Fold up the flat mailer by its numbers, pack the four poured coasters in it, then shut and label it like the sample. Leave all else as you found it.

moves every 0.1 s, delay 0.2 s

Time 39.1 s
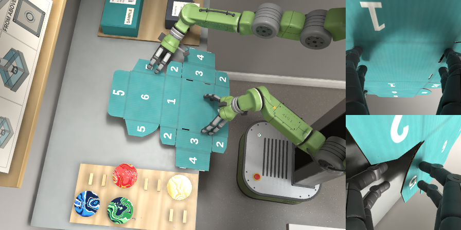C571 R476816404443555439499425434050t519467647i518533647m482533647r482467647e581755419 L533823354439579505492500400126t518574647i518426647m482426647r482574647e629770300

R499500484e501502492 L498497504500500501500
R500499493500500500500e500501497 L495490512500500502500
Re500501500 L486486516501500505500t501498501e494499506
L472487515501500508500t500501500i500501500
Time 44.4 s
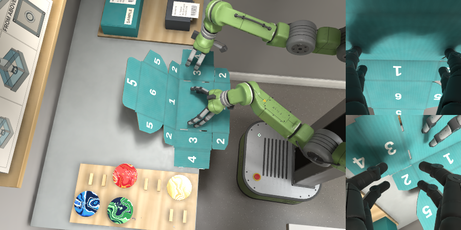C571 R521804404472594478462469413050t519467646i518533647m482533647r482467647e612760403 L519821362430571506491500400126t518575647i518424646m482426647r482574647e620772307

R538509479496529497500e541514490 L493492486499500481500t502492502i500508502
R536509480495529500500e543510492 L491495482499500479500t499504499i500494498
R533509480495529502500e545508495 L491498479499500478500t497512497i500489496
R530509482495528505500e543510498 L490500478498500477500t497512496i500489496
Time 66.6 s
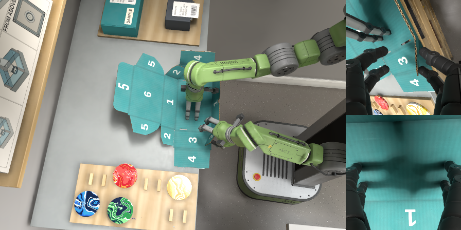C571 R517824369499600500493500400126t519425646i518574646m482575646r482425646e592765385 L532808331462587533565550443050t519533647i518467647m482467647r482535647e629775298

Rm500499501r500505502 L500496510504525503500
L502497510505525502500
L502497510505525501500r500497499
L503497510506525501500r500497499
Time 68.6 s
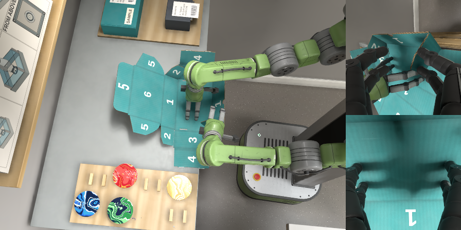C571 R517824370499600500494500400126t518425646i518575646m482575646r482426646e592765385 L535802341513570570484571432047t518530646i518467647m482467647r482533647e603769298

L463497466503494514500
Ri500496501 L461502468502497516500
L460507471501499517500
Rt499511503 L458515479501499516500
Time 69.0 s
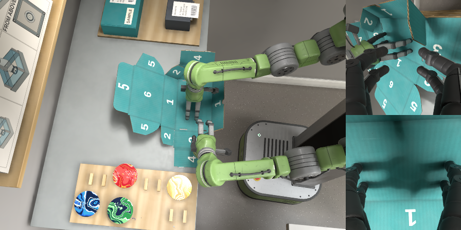C571 R517824369499600500494500400126t518425647i518575647m482574646r482426646e592765385 L521799327492567574482572433049t518532646i518467647m482467647r482533647e600770293

Ri500495502m500496502 L457523488501499513500
L458529496501500511500
L461530502500500509500
L469526511500499507500
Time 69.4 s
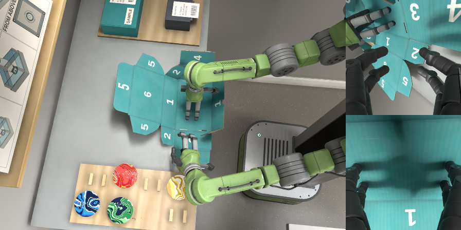C571 R517824369499600500494500400126t518425646i518575646m482575646r482426646e592765385 L503805318478562575466568435050t518533646i518467647m482467647r482533647e591773288

L478519519500499505500
Rt499512504m500495501 L489511524
L498503526
L502501525
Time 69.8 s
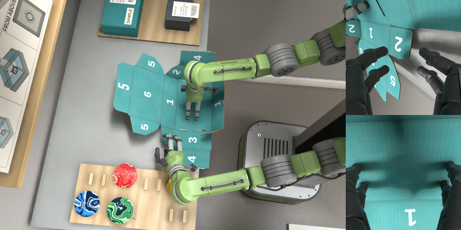C571 R517824369499600500494500400126t518425646i518575646m482575647r482426646e593765385 L488816323472558576459564436050t518533646i518467647m482467647r482533647e581774289

Ri500494503m500495502 L502499522
L505492512
Rr500505503 L509486504500500498500
Rt499512504 L511484502500500496500
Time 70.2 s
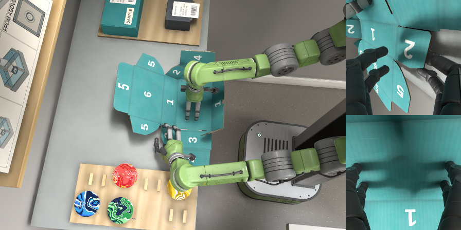C571 R517824369499600500494500400126t518425646i518575646m482574646r482426646e592765385 L489816332471558576459564435050t518533646i518467647m482467647r482533647e583775293

L512483505500500495500
Ri500494502 L510484511500500494500
Rr500506502 L506487516500501494500
Ri500494502 L502491521500501494500
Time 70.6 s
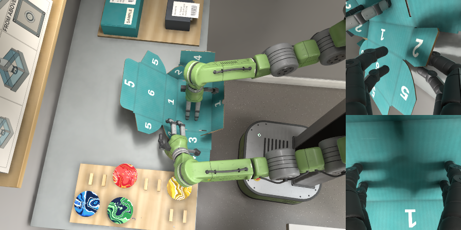C571 R517824369499600500494500400126t518426647i518574647m482574647r482426647e592765385 L494809334473560575462566435051t518534647i518467647m482467647r482533647e587775294

L499495523500500495500t500497500
Rr500506501 L496499522500500495500
L495502519500500496500t500497500
Rm500496502 L496502511
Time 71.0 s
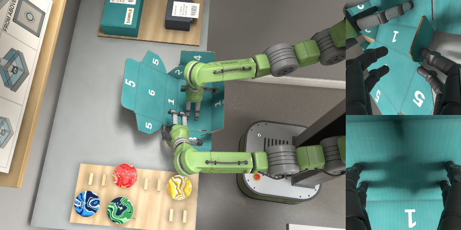C571 R517824369499600500494500400126t518426647i518574647m482574647r482426647e592765385 L496805342478562575468568434051t518535647i518467647m482467647r482533647e586773297

L498501504500500499500t500497500
hold
Rr500504502
hold
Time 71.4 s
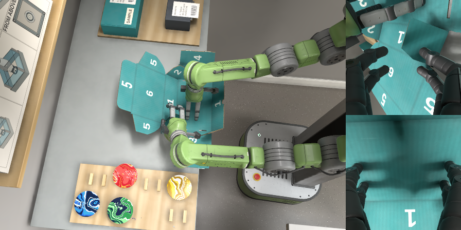C571 R517824369499600500494500400126t518426647i518574647m482574647r482427647e592765385 L494805347481563575470569434050t518533647i518467647m482467647r482533647e583771299

Rt500512504
L499502500t500500499
Rr500503501 L498503501
L498503501
Rt500511503 Lt500501500
hold
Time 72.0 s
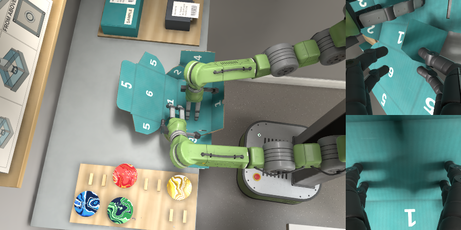C571 R517824369499600500494500400126t519426647i518574647m482574647r482427647e592765385 L494805347481563575470569434048t518531646i518467647m482467647r482533647e583771299

hold
L503498496t500505501i500496500m500496500r500504500
Rr500502501 L508495492t500512501i500491500m500491500r500509500
Rm500497501 L513492488t500520500i500486500m500486500r500514500
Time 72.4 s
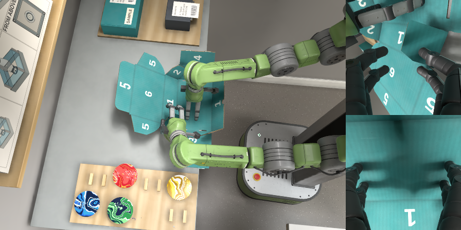C571 R517824369499600500494500400126t519426647i518574647m482574647r482427647e592765385 L494806347481563575470569434049t518532646i518467647m482467647r482533647e583771299

L516489484499500500500t500524499i500483500m500483500r500517500
Rt499511504i500493503 L519488481t500522498i500481499m500482499r500520499
L521487480499500499500t500518499i500481500m500481500r500523499
L522486479499500498500t500511500i500481499m500481499r500520499
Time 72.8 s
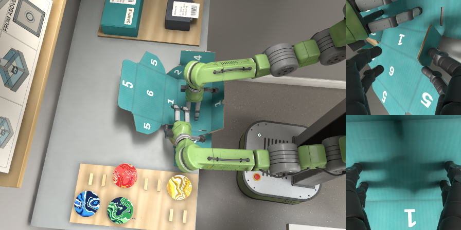C571 R517824369499600500494500400126t519426646i518574647m482574647r482427647e592765385 L500802342480564575470569434082t518552647i518454647m482454647r482545647e588772297

Rt499510503 L522487478499501497500t500508502i500484500m500483500r500516500
Rr500502501 L521490476500501495500
Ri500494502 L520493475500502493500t500505500i500495500
L520495475501502491500t500502499
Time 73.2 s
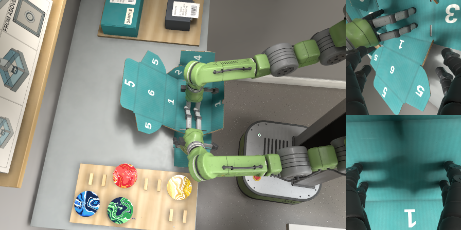C571 R517824369499600500494500400126t518426647i518574647m482574647r482427647e592765385 L510796332481565573472568432124t518571646i518431647m482431647r482571646e596772294

L519498476501502489500
Rr500502501 L518500477501503488500
L517500476501503488500
L517502476501503488500
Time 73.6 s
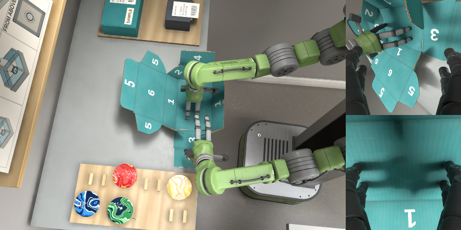C571 R517824369499600500494500400126t518426647i518574647m482573647r482426647e592765385 L519793322490566574480572434126t518574646i518426646m482426647r482574647e598768291

L517506476502503489500
Rm500498501 L515514477503502491500
Rr500501501 L513522480504501494500
L510527484504501497500e500502493
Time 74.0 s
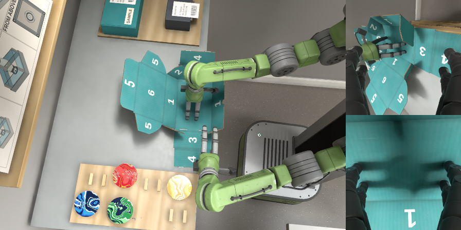C571 R517824369499600500494500400126t518426647i518574647m482573647r482426647e592765385 L528794311504565576489576436126t518574646i518426646m482426647r482574647e598762287

Rm500498500 L507530487503501498500e500504494
Rt500509503 L504530493
Rr500502500 L502528498500500500500
L500521501
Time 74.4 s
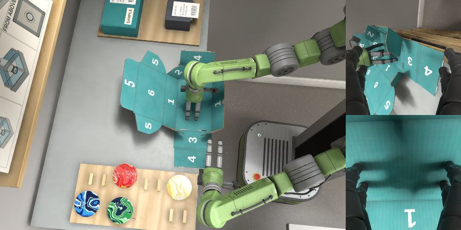C571 R517824369499600500494500400126t518426647i518574647m482573647r482426647e592765385 L533805304509559580493580441126t518574646i518426646m482426647r482574647e597762284

Rm500499501 L499515504
L500508512
Ri500495502m500499501 L500502520
L501499527501500500500
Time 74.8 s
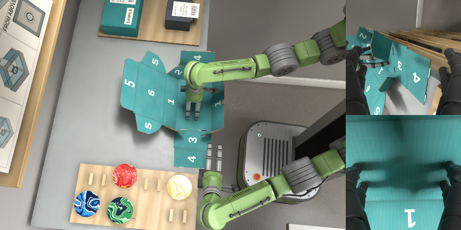C571 R517824369499600500494500400126t518426647i518574647m482573646r482426646e592765385 L534814304509559580493581441126t518574646i518426646m482426647r482574647e598768284

L501497530
L501493530502500499500
L500489530r500498500
L499487529503500500500
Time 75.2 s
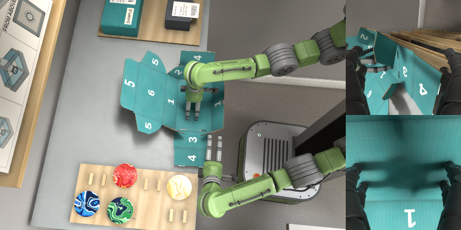C571 R517824369499600500494500400126t518426647i518574647m482574647r482426646e592765385 L534814314509559580493581442126t518574646i518426646m482426647r482576646e601770288

L498485527504500500500r500497501
Rm500500501 L495483525504500499500
L491481523503500499500
L490484519503500500500
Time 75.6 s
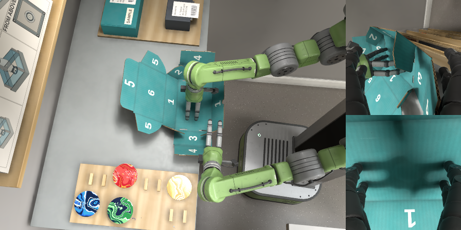C571 R517824369499600500494500400126t518426647i518574647m482574647r482426646e592765385 L534808326509556583494583445126t518575646i518426646m482426647r482574646e603770292

Rm500499500 L491487516503500500500
Rt499508503r500501501 L491487516504500499500r500499500
Rm500499499 L492486517506500499500r500498501
L495490516510500499500t500499501r500496502
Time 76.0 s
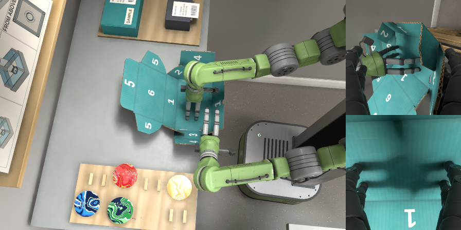C571 R517824369499600500494500400126t518426647i518574647m482574647r482426646e592765385 L531801335509552585494585448126t518575646i518426646m482426647r482575646e601768293

Ri500496502 L497494514513500499500t500498501
Rt500508503 L499498512514500499500r500494502
L499501510511500499500t500497501r500494503
L499501503503500500500r500493503
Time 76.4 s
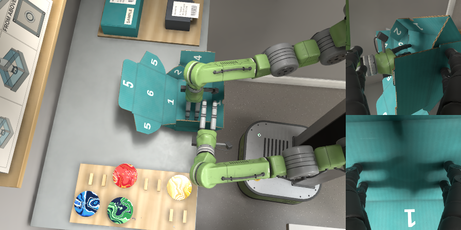C571 R517824369499600500494500400126t518426647i518574647m482574646r482426647e592765385 L529796342510540591496592460126t519576646i518426646m482426647r482577645e598768294

L499501497495500501500r500492503
Rm500500501 L495504492489500502500r500491503
Rr500502500 L491507488486500502500t499498501
Rt500507503i500496501 L488509487488501502500t499500500r500495502
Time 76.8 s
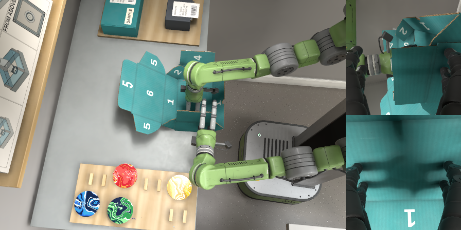C571 R517824369499600500494500400126t518426647i518573647m482574646r482426647e592765385 L529796342510536593496593464126t519574647i518426646m482426647r482576646e598769294

Ri500496501 L487510489491500501500
L491507494t500502499r500499501
L497503498498500500500
Rr500502501 Lr500501500
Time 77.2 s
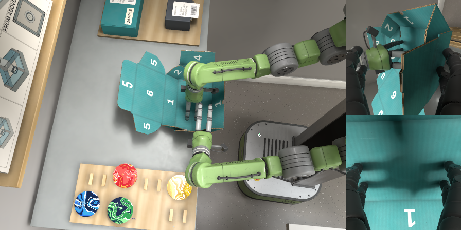C571 R517824369499600500494500400126t518426647i518574647m482574647r482426646e592765385 L524800337509552585494586449126t518573647i518426646m482426647r482570648e594767293

Rt499506502i500497502
Lr500501499
Lr500501499
Lr500502499 B500499500
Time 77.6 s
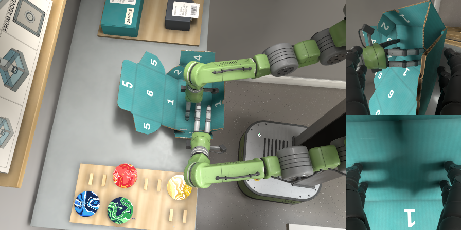C571 R517824369499600500494500400126t518426647i518574646m482574647r482426646e592765385 L524800336509553584494585447126t518574646i518426646m482426647r482571648e594766293

R506515500i500497501 L501501500 B502499500
R508515499t500505501 L503501500 B504499501
R510516499m500499500r500501501 L505500499 B507499501
R513515498 L507500498 B509498501
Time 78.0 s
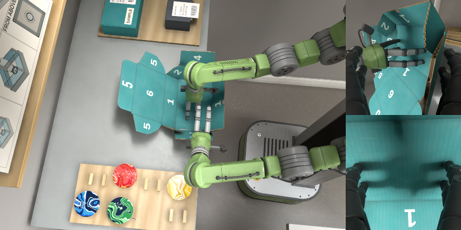C571 R517824369499600500494500400126t518426647i518574647m482574647r482426646e592765385 L524800337509553584494585447126t518574646i518426646m482426647r482574647e594767294

R515515498500501499500t500505502 L509501498500501500500 B511497502
R516515498 L511501498 B512497502
R517515498r500502501 L512501498 B513497502
R518515498 L513500498 B514497502
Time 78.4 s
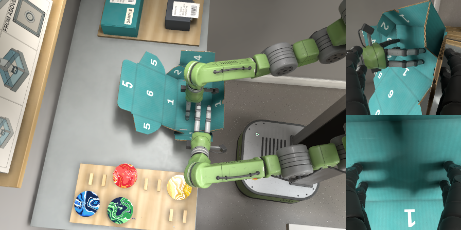C571 R517824369499600500494500400126t518426646i518574647m482574646r482426647e592766387 L524800336509553584494585447126t518574646i518426646m482426647r482574647e594767295

R519515497500501499500 L513500498 B515496502
R519515497 L513501498500501500500 B515496502
R518515498500501499500 L512501498 B514497502
R517515498i500498501 L512500498r500499500 B513497502
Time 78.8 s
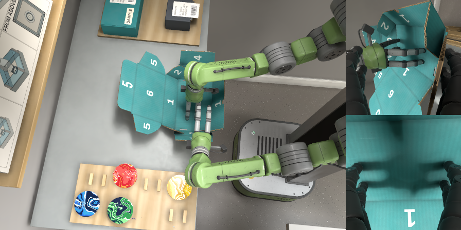C571 R517824369499600500494500400126t518426646i518574647m482574646r482426647e591768389 L524800336509553584494585447126t518574646i518426646m482426647r482574647e594767297

R516515498 L511500497 B512497502
R514515499500501499500 L509501498 B510498501
R511515499 L506500499 B508498501
R509515500 L504500500 B505499501
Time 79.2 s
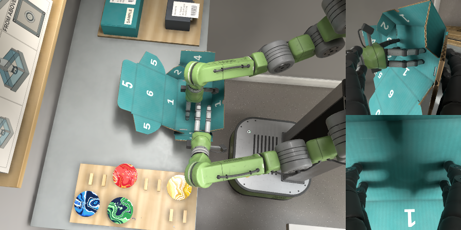C571 R517824369499600500494500400126t519426646i518574647m482574646r482426647e591770391 L524801336508553584494585447126t518574646i518426646m482426647r482575646e593768299

R507515501 L502500500500501500500 B503499501
Lr500498501
Rr500502500
hold
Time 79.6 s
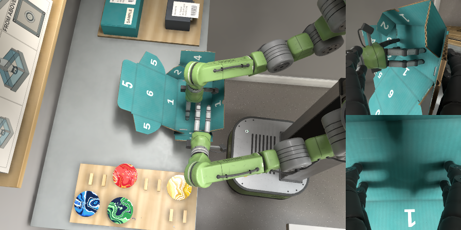C571 R517824369499600500494500400126t518426647i518574646m482574646r482426647e590770392 L523800337509553584494585447126t518574646i518426646m482426647r482575646e593767300

hold
R499500501500500500500 Li500499500m500499499r500501500
Rm500498501 Lt500507497i500493497m500493496r500507497
R500502500 Lt500516490i500483491m500483490r500516491
Rm500499500r500499500 Lt500523484i500477485m500476485r500523485
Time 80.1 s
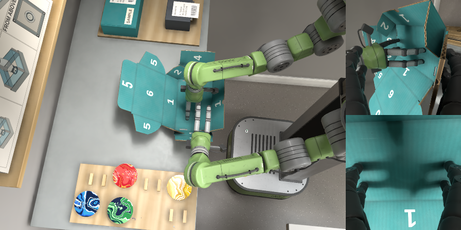C571 R517824369500600500494500400126t518427647i518574647m482574646r482427646e590770392 L523801337509553584494585447126t518574646i518425646m482426647r482575646e593767300

Rt500501500i500499500 Lt500520484i500479485m500478485r500521485
Li500486489
Rt500500501
Rt500500501i500500501m500500501 Lr500503498
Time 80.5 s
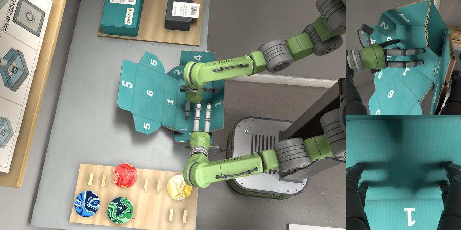C571 R516824369499600500494500400126t518429648i518573647m482573646r482426647e590770392 L523801337509553584494585447126t518596632i518405634m482404634r482596634e593767300

Rt499500500
R501505501t500500499i500501500m500501500 L500499500501498498500
R501512501t500499499 L496498497502495494500
R502517501 L492498495504491489500
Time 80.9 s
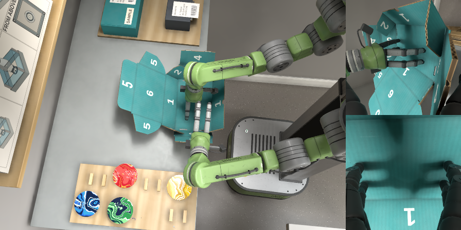C571 R516824369499600501494500400126t518428648i518573647m482574647r482426647e590770392 L523801337509553584494585447126t518601627i518398629m482398629r482603629e593767300

Rt500499500 L487498492507487485500
R502517502t499500500 L483497491508484482500
L482497491508482480500
Ri500501499 L482499491508482478500
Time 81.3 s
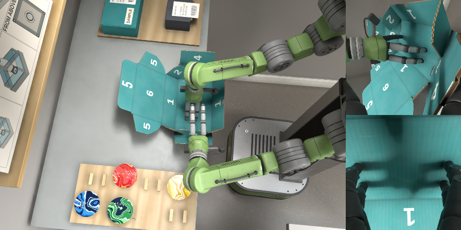C571 R516824369498600500494500400126t519426647i518573647m482574647r482426646e589770392 L520799334505546588513587453126t518601627i518398629m482398629r482603629e590766298

L482502491506484478500
Rt499502501 L483507492505485477500
L484512492504486476500
Rt499503502r500502501 L484516492502487475500
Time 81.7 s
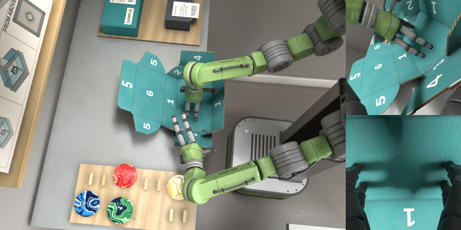C571 R516824369499600500494500400126t519425646i518574646m482574647r482425646e589770392 L513798330495536593551581471126t518601627i518398629m482398629r482603629e588766296

Ri500500501 L484518493501488475500
L485520494501488475500
Rt499503501e504506501 L487523495499489474500e489506496
L490525497497491473500
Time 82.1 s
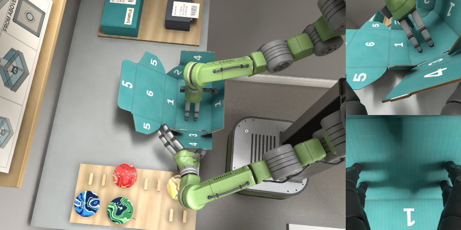C571 R516824369499600500494500400126t519426647i518574646m482574646r482425646e589770392 L506804327490535593581557488126t518601627i518398629m482398629r482603629e582765293

L492527499496492474500
Rr500502501 L494526500496494477500
Ri500499501 L497522500496495481500
Rm500499501 L498515503498499487500
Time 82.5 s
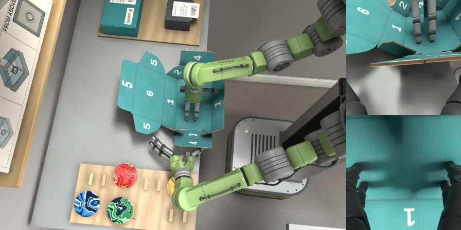C571 R516824369499600500494500400126t519426646i518575646m482574646r482426646e589770392 L502815325492541591598520500126t518601627i518398629m482398629r482603629e576766291

L498508510504505494500
L498502516509510498500
Rt499503502 L498500521512513499500t501500500
Rm500499500 L499500523511514500500
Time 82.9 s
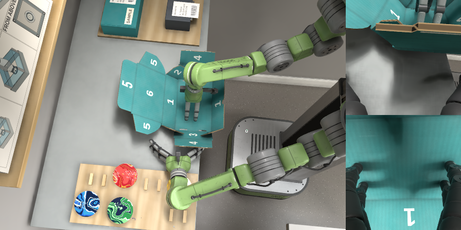C571 R516824369499600500494500400126t519426646i518575647m482574647r482426647e589770392 L502822326500542591600500500126t518601627i518398629m482398629r482603629e568765290

Rt499504502 L498500522506513500500
Ri500498500 L502501520502511500500t500499500
Rm500499500 L509501517500509500500
Rt498504501r500503501 L517501513499506500500
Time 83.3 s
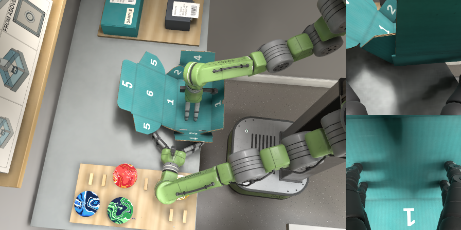C571 R516824369499600500494500400126t519426647i518574647m482574647r482426647e589770392 L502821335520528594598500479126t519601627i518398629m482398629r482603629e553764291

L523501506
Rt498503501 L527503502500499502500
L527507501500496508500t501501500
L524509504500493510500
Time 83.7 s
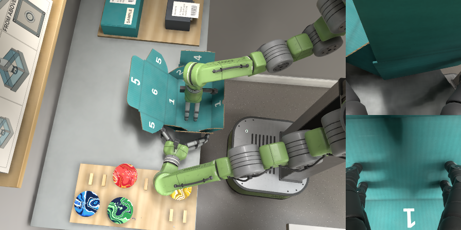C571 R516824369499600500494500400126t519425647i518575646m482574646r482426647e589770392 L509821340528528592595500470126t518600627i518398629m482398629r482603629e556765294

Rt498504501i500497502 L515506509500488507500t500501500
L508501510500487502500
L503493506499489495500
L499489502499493492500i500502502
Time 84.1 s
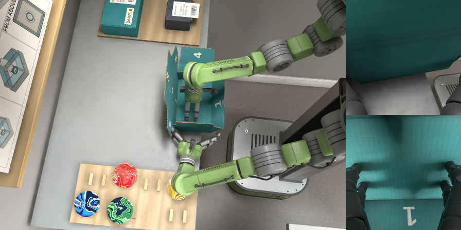C571 R516824369499600500494500400126t518425646i518575646m482574646r482425646e589770392 L518823341514531594598511482126t519601627i518396627m482398629r482603629e576770297

Rm500498501 L498492500500497495500i500502502
Rt499504502 Lt500499500i500502502
Rr500503501
Ri500496502 Li500504503
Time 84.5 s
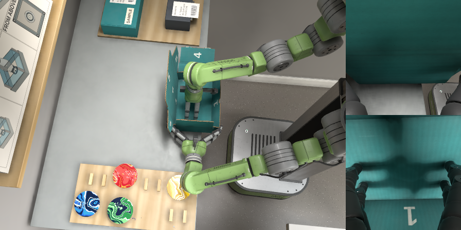C571 R516824369499600500494500400126t518426646i518575646m482574646r482426646e589770392 L519820342506531595600503493126t518602627i518396627m482398629r482603629e583770298

Li500502502m500505503r500495503
Rt499505502m500498501 Lm500511507r500488507
R503515502r500504501 Lm500513508r500487508
R503513502i500496502 Li500502501m500512508r500488508
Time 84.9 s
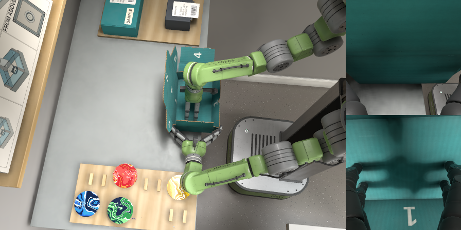C571 R516824369499600500494500400126t518425646i518575646m482574646r482426646e589770392 L518820342506530595600503493126t518601627i518397628m482399629r482602629e583770298

R503510502 Lm500511507r500489507
R503505501i500495502 Lm500502501r500487508
R502500501t499505502 Lt500493506i500509507m500512506r500488506
R502495501r500502502 Lt500484510i500522514m500528510r500471510
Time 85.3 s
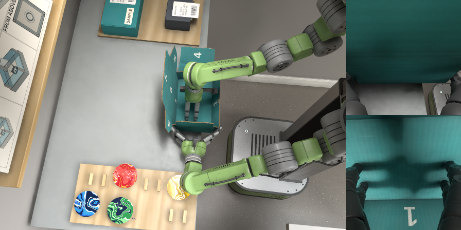C571 R516824369499600500494500400126t518426647i518575647m482575646r482427646e590770392 L518820342506530595600503493126t518601627i518398629m482411638r482588638e583770298

R502493502m500498501 Lt500476513i500537519m500545512r500454511
R502494501t501500500i500499500m500501500r500498500 L502500502t500479510i500537517m500545510r500454511
Rt501496499i500502499r500498499 Lt500485506i500531512m500542508r500455510
Rt501496498i500503498 Lm500541508
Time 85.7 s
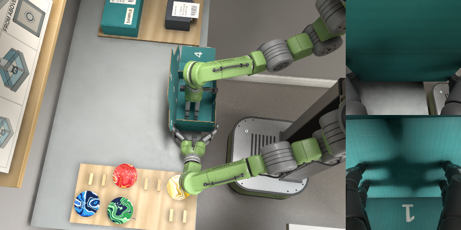C571 R516822369499600500494500400124t517430648i518571648m482573647r482428648e590769392 L517820342506530595600503493126t518586637i518411638m482420641r482584640e583770298

Ri500503499 Lt500489504i500526510
Ri500502499 Lm500542508
Rt500499500 Lr500454510
R502499501 Lt500490504
